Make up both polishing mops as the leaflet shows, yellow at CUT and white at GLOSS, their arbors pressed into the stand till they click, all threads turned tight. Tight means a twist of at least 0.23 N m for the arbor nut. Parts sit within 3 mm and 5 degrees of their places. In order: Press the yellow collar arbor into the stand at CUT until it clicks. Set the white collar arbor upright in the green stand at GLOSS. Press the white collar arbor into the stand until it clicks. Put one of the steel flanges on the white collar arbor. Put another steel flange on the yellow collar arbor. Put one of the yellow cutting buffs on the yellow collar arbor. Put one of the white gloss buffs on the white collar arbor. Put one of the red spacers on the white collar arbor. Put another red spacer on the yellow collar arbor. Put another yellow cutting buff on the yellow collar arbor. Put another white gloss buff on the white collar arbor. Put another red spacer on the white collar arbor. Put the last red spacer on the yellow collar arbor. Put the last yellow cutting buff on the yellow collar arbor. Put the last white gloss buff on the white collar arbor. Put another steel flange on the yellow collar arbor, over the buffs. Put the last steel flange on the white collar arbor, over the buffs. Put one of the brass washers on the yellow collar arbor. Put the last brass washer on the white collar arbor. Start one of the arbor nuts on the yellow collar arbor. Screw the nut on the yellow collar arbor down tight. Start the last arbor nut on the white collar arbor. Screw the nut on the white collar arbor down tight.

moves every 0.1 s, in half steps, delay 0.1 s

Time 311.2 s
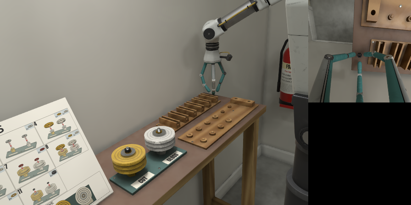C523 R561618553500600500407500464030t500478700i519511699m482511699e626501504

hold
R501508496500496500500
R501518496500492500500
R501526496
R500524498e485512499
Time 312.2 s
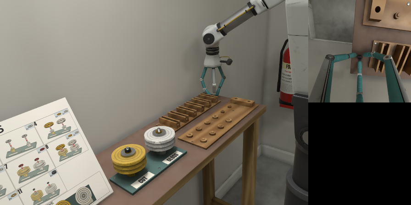C523 R562623553500600500408500460024t500482700i516509699m484509699e624503504

Rt500505500i496498500m503498500
Rt500505500i496498500m503498500
Rt500505500i496498500m503498500
Rt500506500i496498500m504498500
Rt500504498i495497498m504498498
Rt500508497i489494496m510494496
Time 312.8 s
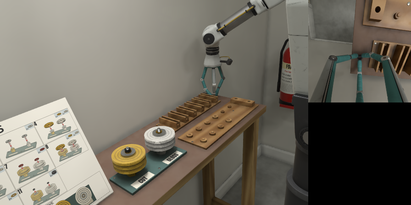C523 R562623553500600500408500460014t500488700i512507700m487508700e624503504

Rt500512495i484490493m515491493
R500496498i484491493
R502490498
R499472494500494500500
R495450487500482500500
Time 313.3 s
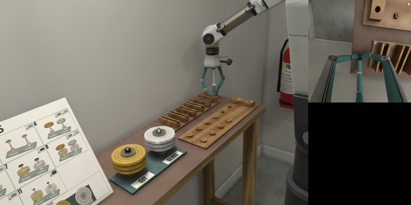C523 R562622553500600499408500460012t500489699i511506699m488507699e625502504

R482426467500462500500
R468410440500436500500
R451404411500414500500e522452499
R438410389500402500500e512452497
R431420376500396500500e498454498
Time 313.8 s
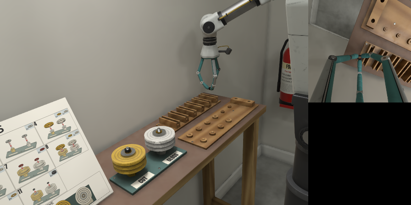C523 R555606542500600500433500426012t500489699i511506699m488507699e629494504

R428430371500396500500
R425436367500396500500
R424440365500396500500
R422446364500396498500e453472502
R422452362500396498500e445474502
